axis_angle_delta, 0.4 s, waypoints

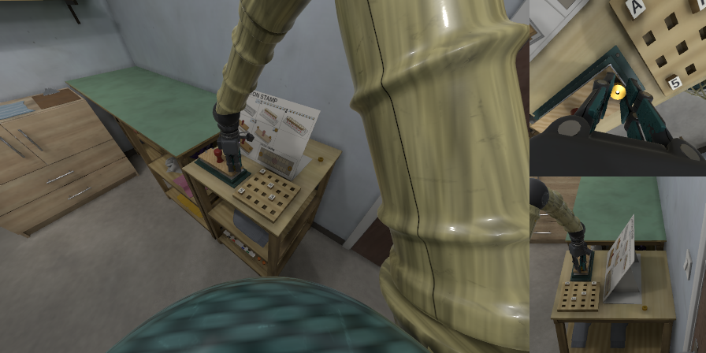R 688 71 71, 0 0 -100, -100 9 0, 21. Head -5 46. Camera 131 -7 565, 70 -6 -71, -8 -100 0

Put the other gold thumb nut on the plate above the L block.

position: 0.0 0.0 0.1; rotation: -0.18 -0.12 0.98 0.4; gripper: 3.3
